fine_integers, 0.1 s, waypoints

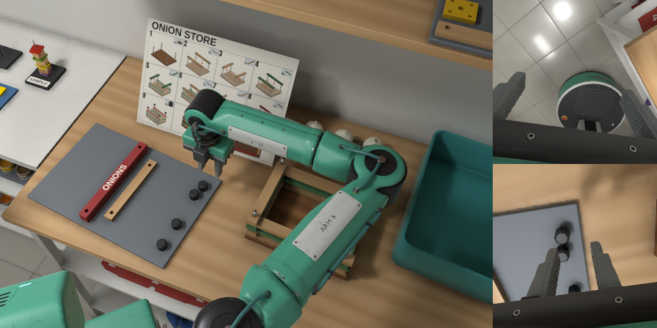R 524 -389 108, -1 0 -100, -77 -64 1, 36. L 646 251 211, 0 0 -100, 0 -100 0, 110. Base. Camera -114 -180 1060, 52 -25 -81, -40 -91 2
52406,-38852,10759,28402,-13273,-60,3593,64579,25102,21121,-31399,-4,30,11000,0,0,0

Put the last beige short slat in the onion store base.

56679,-32585,9170,28584,-12908,-92,3651,64554,25105,21140,-31412,-3,15,11000,0,-19,4
